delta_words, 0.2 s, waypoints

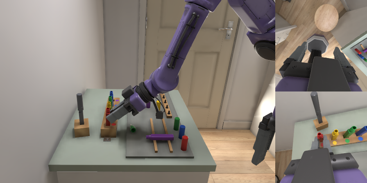R -75 355 602, -78 63 -2, -2 0 100, 17. L 259 255 259, 0 100 0, -58 0 82, 94. Camera 421, 1 40 92, 100 -3 0

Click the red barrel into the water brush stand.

R up 3 ccw 1 tipright 1 close 17 L left 3 tipaway 0
